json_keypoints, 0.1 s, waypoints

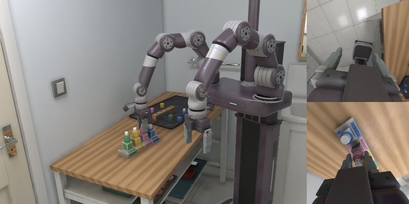R 428 -312 102, 0 0 -100, 9 100 0, 40. L 482 172 212, 0 0 -100, 0 -100 0, 94. Base. Camera 1182 909 742, -53 -78 -32, -82 58 -5
{"right": {"points": [428.0, -312.3, 221.9, 425.8, -342.2, 102.0, 431.1, -282.7, 101.9]}, "left": {"points": [482.6, 172.1, 331.8, 482.3, 115.3, 211.7, 482.3, 229.3, 211.9]}, "base": [0.0, 0.0, 0.000]}

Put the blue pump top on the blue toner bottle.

{"right": {"points": [426.3, -312.6, 252.7, 424.6, -343.1, 132.9, 429.3, -283.6, 132.5]}, "left": {"points": [482.7, 171.8, 331.7, 482.5, 115.0, 211.7, 482.5, 229.0, 211.8]}, "base": [-0.2, -0.4, 0.000]}
